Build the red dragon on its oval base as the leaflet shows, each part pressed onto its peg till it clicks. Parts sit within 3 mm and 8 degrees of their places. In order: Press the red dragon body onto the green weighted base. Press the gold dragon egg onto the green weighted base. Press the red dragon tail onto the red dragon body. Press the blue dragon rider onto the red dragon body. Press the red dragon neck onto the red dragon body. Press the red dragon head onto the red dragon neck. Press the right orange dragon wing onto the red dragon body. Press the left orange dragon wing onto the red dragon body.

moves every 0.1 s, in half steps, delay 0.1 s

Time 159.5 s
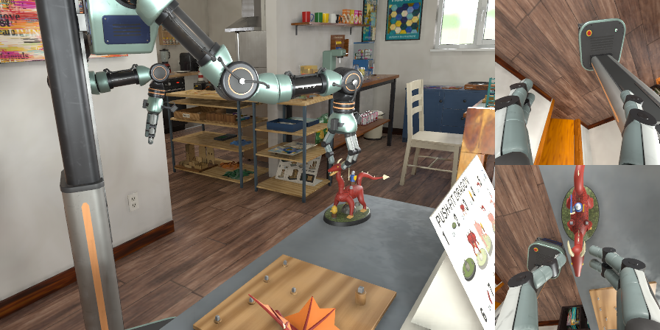C517 R563587531496600504567505426034t500474645i512525647m488526647e490526503 L406583610479597490524495403126t500575645i512426647m488426647e342528594

R497464484504508500500
R492476455508522501500
R484494424514538499500
R476508398518552497500
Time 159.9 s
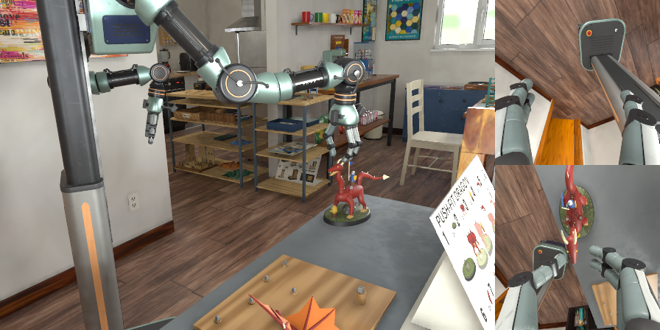C517 R562582523498599510555509417034t500474645i512525647m488526647e487529493 L406583611479597490524495403126t500575645i512426647m488426647e342528594

R472516381520560498500
R468518381520560500500
R466518381520562500500
R463518383520562500500
